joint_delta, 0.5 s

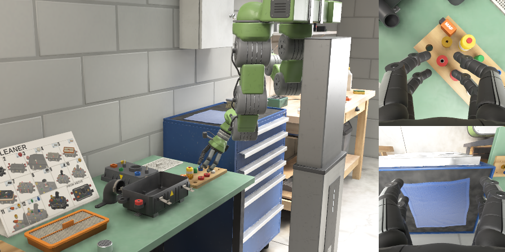R joints 47 17 84 17 109 160 -28, 422 -561 1157, 0 0 -100, 0 100 0, 126, tips 18 -74 147, 18 74 147, -18 74 147, -18 -74 147. L joints -55 -1 31 61 108 119 -33, 418 -52 859, 37 38 -85, 71 -70 0, 38, tips 18 27 147, 18 -27 147, -18 -27 147, -18 27 147. Torso joints 811. Base. Camera -571 1535 1480, 55 -81 -23, -83 -56 1

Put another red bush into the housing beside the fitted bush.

R500501499500500500500500i500500500 L517513473491528455523501t500500500i500500500m500500500r500500500 B500500500
